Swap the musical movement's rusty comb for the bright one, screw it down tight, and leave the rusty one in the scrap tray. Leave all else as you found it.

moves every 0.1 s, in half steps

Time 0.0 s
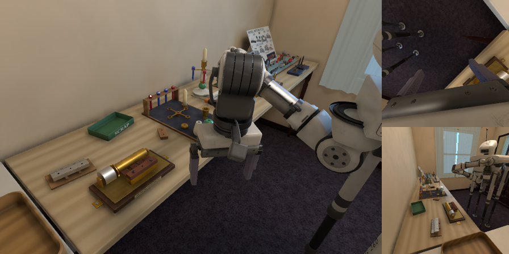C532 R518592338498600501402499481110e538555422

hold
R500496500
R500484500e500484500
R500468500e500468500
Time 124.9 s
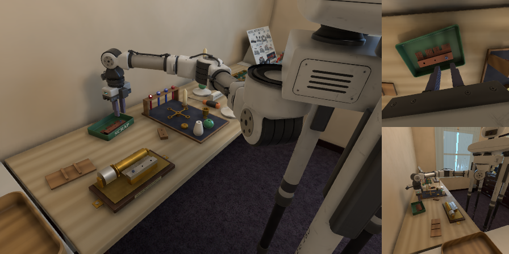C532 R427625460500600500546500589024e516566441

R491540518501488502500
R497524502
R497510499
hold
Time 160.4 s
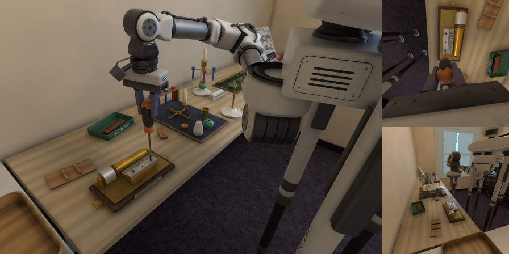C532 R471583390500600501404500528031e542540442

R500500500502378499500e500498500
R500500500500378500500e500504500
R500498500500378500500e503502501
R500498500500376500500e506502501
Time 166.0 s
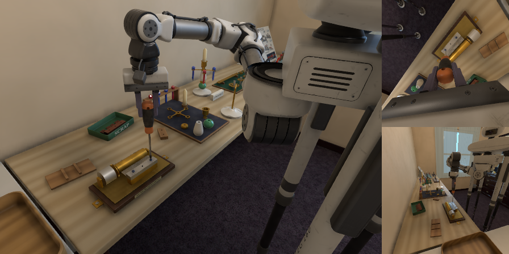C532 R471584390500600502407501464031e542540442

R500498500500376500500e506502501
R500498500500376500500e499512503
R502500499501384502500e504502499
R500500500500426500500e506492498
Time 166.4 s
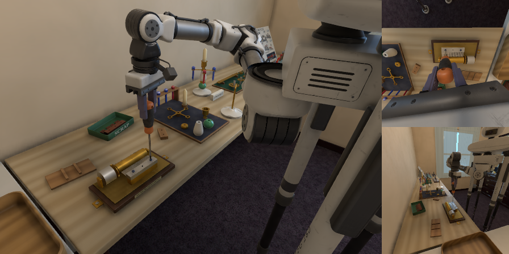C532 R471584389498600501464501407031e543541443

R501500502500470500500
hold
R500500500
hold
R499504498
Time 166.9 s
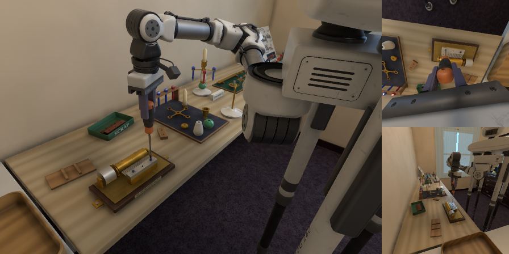C532 R472584390498600501469500405031e543540442

R499510498500508500500
R499508498500548500500e506478494
R498504501500592500500e513450484
R498502501500618500500
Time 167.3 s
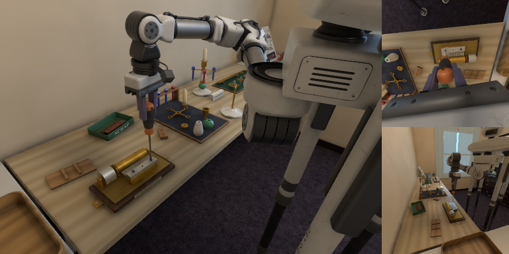C532 R471585389499600501441500420031e544536441

R498502501500624500500e507468488
R500502500501624502500e499490496
R498502501501622502500e499496498
R498502501500622500500e497500499
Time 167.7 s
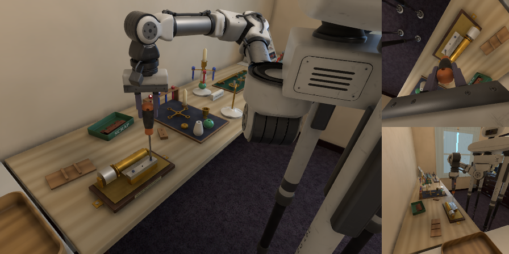C532 R472585389501600501400501494031e545531440

R498502501500624500500e501492497
R498504501501624502500e500500500
R500504500501622502500e499508503
R498504501501622502500e503502501
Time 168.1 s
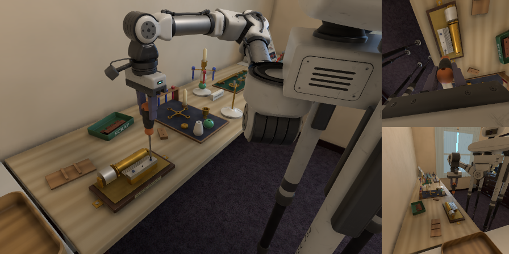C532 R472585389502600500431501573031e545531440

R498504501500624500500e503504501
R498504501501624502500e506496498
R498504501501622502500e506502501
R499504503501622502500e505510504
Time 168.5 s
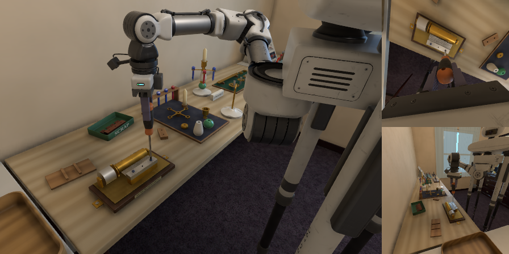C532 R471585389502600499511501599031e546531439

R499504503501624502500e507502500
R499504503501624502500e507502500
R498504501501622502500e508496497
R498504501501622502500e506498498
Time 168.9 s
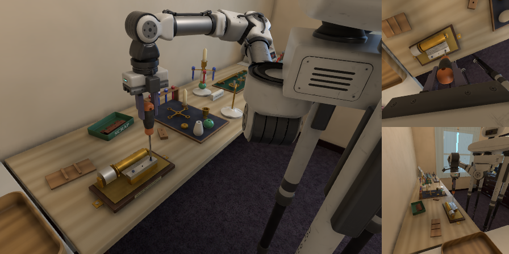C532 R472585389500600498583501555031e547531440

R498504501500624500500e501506502
R498504501501624502500e508492497
R500502500501614502500e510484493
R500498500501574502500e505494497
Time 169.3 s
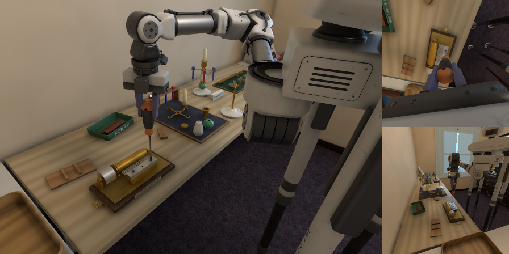C532 R472585389499600498596500473031e548530439

R498492501501522502500e494516506
R499490503500458500500
R501494502500408500500e483540514
R500498500500382500500e480542513
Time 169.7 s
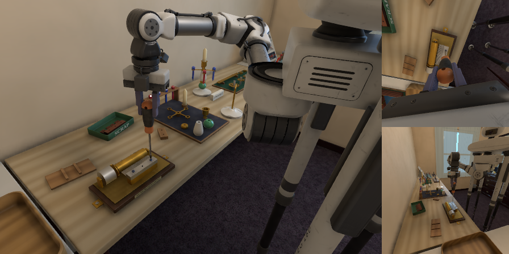C532 R471584390499600498600501492031e546535441

R500500500503378501500
R500500500502378499500e481528508
R500500500500376500500e487514502
R500500500500376500500e497498499
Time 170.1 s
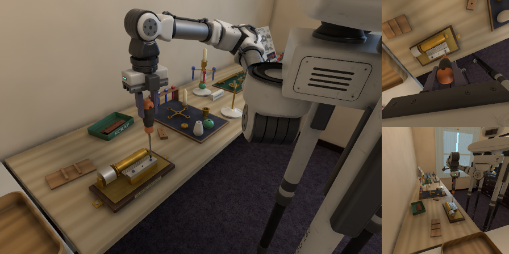C532 R471584390501600499570501571031e543542443

R500500500500376500500e502490499
R500500500502378499500e494494499
R500498500500378500500e496494498
R499500498500378500500e496500501
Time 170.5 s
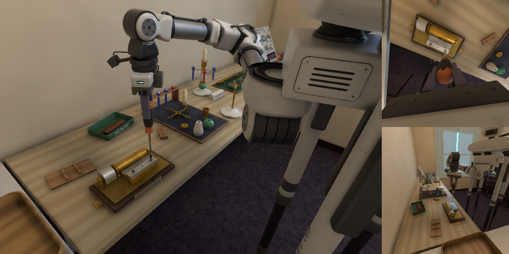C532 R471584390502600499491501600031e542541443

R500500500500378500500e500496500
R502500499501376502500e503492498
R500500500501376502500e499498498
R500498500500376500500e502496499
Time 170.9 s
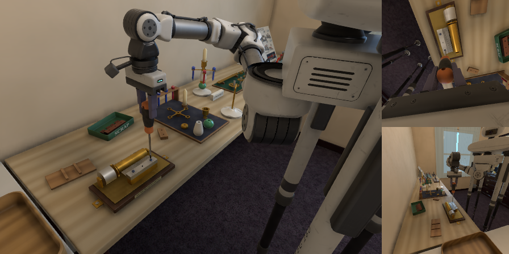C532 R471584390501600501418500557031e542540442

R500500500500378500500e500502500
R500500500500378500500e503500501
R500500500501376502500e504498499
R500500500501376502500e503504501
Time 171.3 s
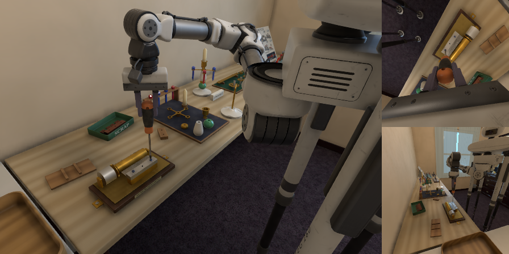C532 R471584390500600501404500474031e542540442

R500498500500378500500e503500501
R500500500500378500500e501508502
R500500500500386500500e504498499
R502500499501424502500e503498498
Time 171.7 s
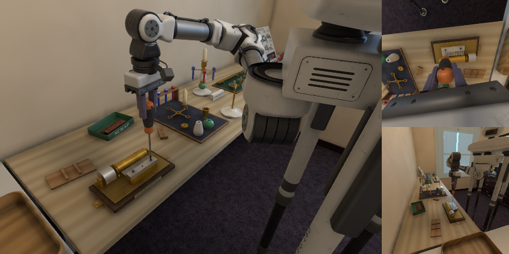C532 R471584390499600501456500410031e543541443

R500498500
R500500500500494500500
hold
hold
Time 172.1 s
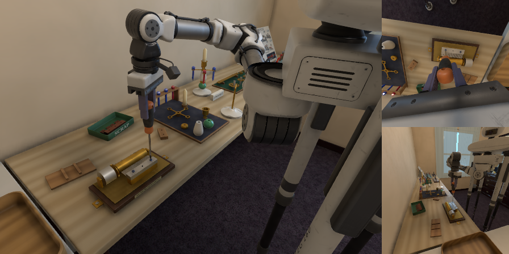C532 R471584390499600501469501405031e543541443

R500506500
R502510499500508500500
R500510500500546500500e508478494
R500504500500588500500e514452486
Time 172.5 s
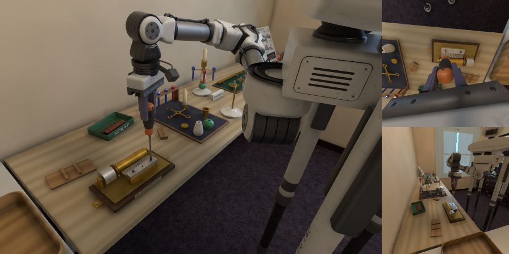C532 R472585389499600501458500409031e544539442

R498504501500610500500
R498504501500614500500e510462486
R498504501500616500500e503476491
R498504501501616502500e499496498
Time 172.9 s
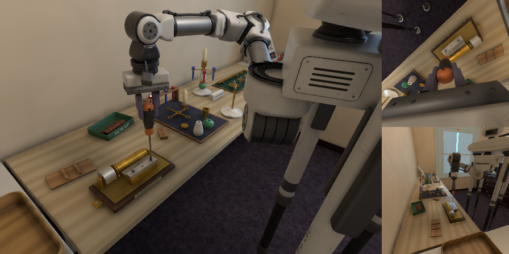C532 R472585389500600501406501466031e546531440

R498504501501616502500e497500499
R498504501501616502500e496504501
R498504501500618500500e497506502
R498504501501616502500e500500500
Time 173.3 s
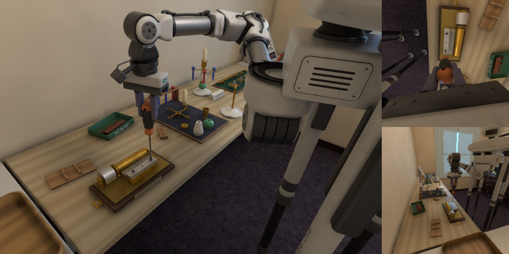C532 R472585389501600501411501546031e545532440

R498504501501616502500e502498499
R498504501501616502500e505494497
R498504501501616502500e503504501
R498504501501616502500e504502499
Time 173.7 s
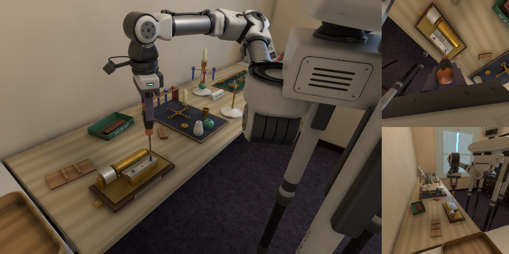C532 R472585389502600499472501596031e545531440

R498504501501616502500e504504502
R499504503501618502500e504506502
R499504503501618502500e507502500
R499504503500618500500e506506501
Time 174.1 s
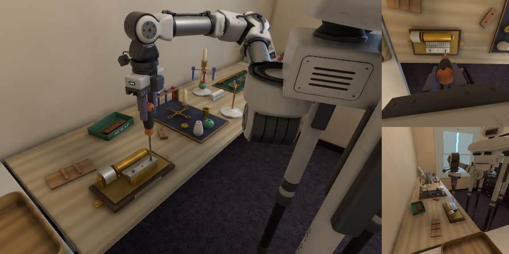C532 R471585389501600498551501586031e546532440

R499504503500618500500e509492496
R498504501500618500500e503496498
R500504500500620500500e505494497
R500504500500614500500e500504500
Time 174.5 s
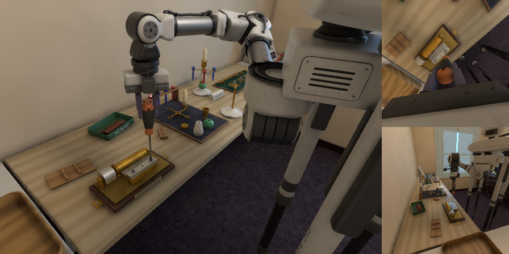C532 R471585389500600498597501523031e547531440

R501504502500576500500
R500504500500534500500
hold
hold
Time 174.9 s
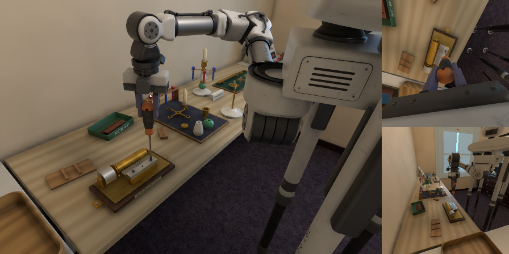C532 R472585389499600499600501493031e547531440

R498494501500496500500
R500486500500480500500
R500482500500456500500
R502484499501432502500
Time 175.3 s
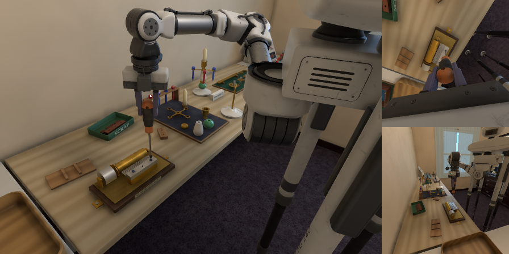C532 R472583390499600499600501507031e546533440

R502488499501412502500
R499490496501398502500e479538512
R496494493501390502500e482512502
R492496491503388501500e482504502
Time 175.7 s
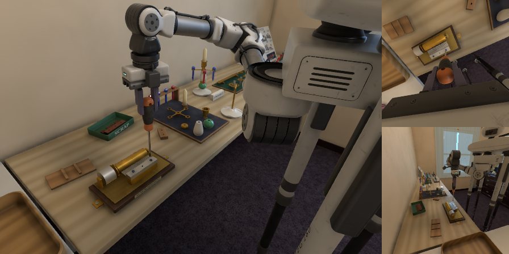C532 R471581389499600499572502569031e543540442

R491498489503388501500e480498499
R491498489503388501500e478504500
R491498489503388501500e483498499
R491496489501386502500e486492497
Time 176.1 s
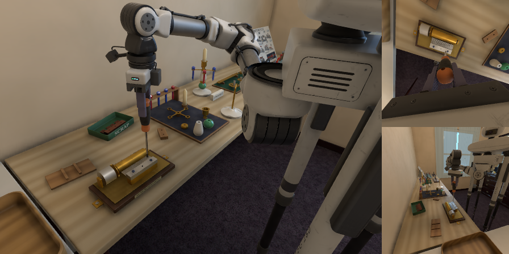C532 R469580387499600500501500600031e539540442

R489496491501386502500e486494497
R489498491503388501500e484496498
R489498491503388501500e476502497
R489496491503388501500e479500497
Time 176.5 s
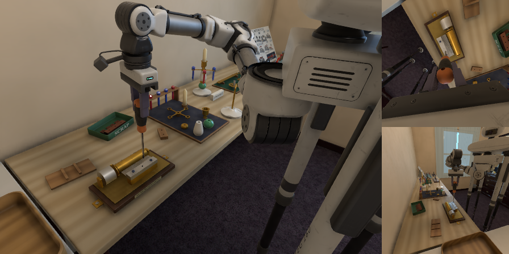C532 R467580385499600500429499570031e535539442

R489498491503388501500e479502497
R488498489503386501500e481496496
R487498487502386499500e480500499
R487496487502388499500e482496498
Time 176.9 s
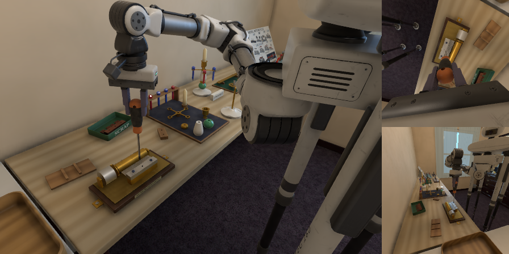C532 R465580383499600501400499497031e531539441

R487496487503388501500e478498496
R488498489503388501500e482494495
R488498489502396499500e483496497
R489498491502408499500e479506497
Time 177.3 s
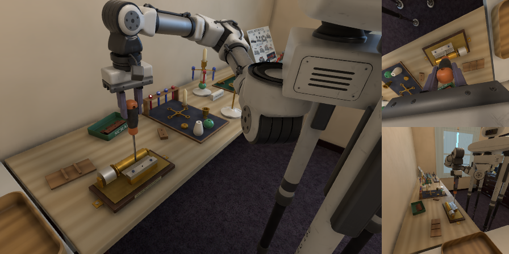C532 R462579380499600501430500428031e527538440

R492498491500430500500e485500496
R496498493500454500500e499486496
R499498498501478502500e504484495
R500500500501492502500
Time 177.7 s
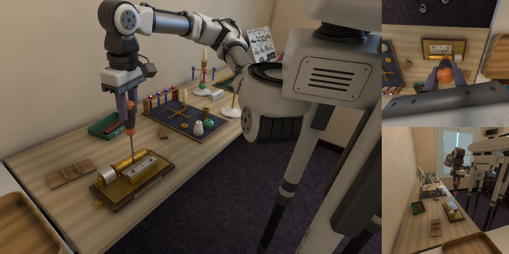C532 R461579379498600501461500408031e525537440

R500500500500498500500
hold
hold
hold
hold
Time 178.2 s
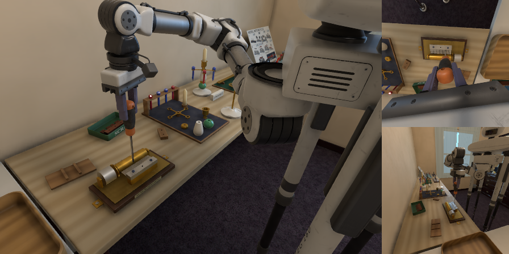C532 R461579379498600501462500408031e525537440

R499502496500514500500
R498504494499528498500e501482494
R498506489499538498500
R498506489499542498500
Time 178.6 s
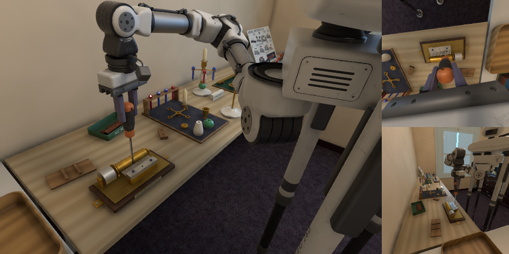C532 R460580377499600501444500417031e525534439

R498508487499544498500
R498508489499542498500e499476491
R499512491500530500500
R499514496500516500500
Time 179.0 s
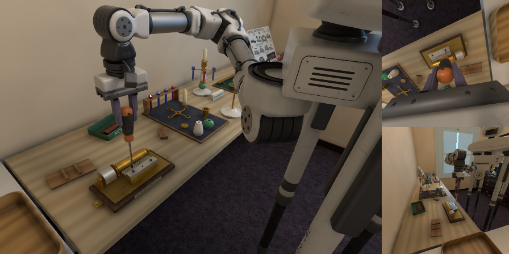C532 R460582375500600501425501434031e525530437

R501510497500506500500
hold
hold
hold
R501506502
